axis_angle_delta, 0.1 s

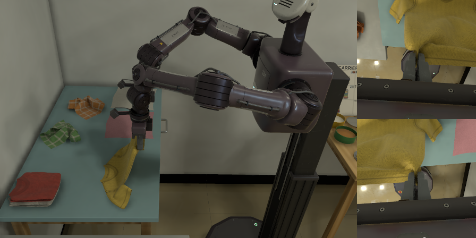R 570 -93 1096, 0 0 -100, 0 -100 0, 4. L 572 98 1095, 0 0 -100, -1 -100 0, 3. Base. Camera 489 1036 1868, -5 -82 -57, -100 3 4

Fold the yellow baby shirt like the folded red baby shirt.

right position: -0.3 0.1 3.0; rotation: -0.58 0.77 -0.27 0.1; gripper: 0.6
left position: -0.3 0.0 3.0; rotation: 0.65 0.75 -0.09 0.1; gripper: 0.0
base: 0.0 0.0 0.0
